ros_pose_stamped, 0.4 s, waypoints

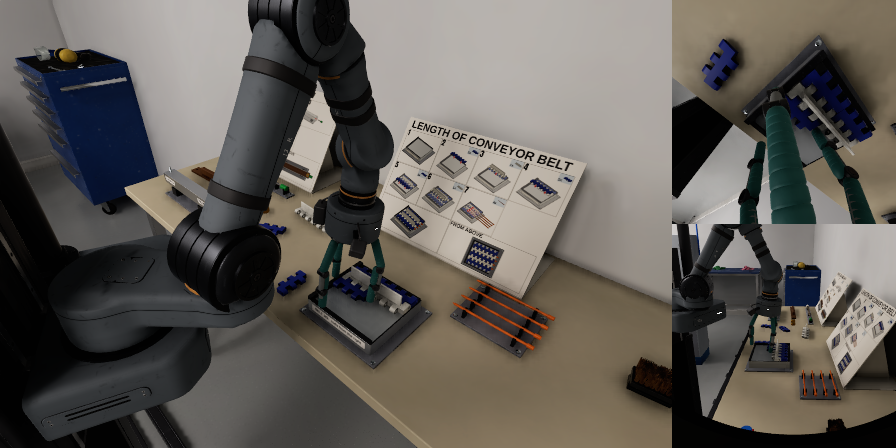R 414 66 56, -12 0 -99, 92 39 -12, 96. Base. Camera 188 -461 589, 31 78 -55, 93 -38 -1
pose: {position: {x: 0.4140, y: 0.0658, z: 0.0557}, orientation: {x: -0.553, y: -0.831, z: 0.036, w: 0.051}}
gripper: {position: 0.0957}
base: {forward: 0.0000, left: 0.0000, turn_left: 0.000}

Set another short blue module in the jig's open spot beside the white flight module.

pose: {position: {x: 0.4102, y: 0.0782, z: 0.0944}, orientation: {x: -0.549, y: -0.833, z: 0.036, w: 0.056}}
gripper: {position: 0.1017}
base: {forward: 0.0001, left: -0.0004, turn_left: 0.001}
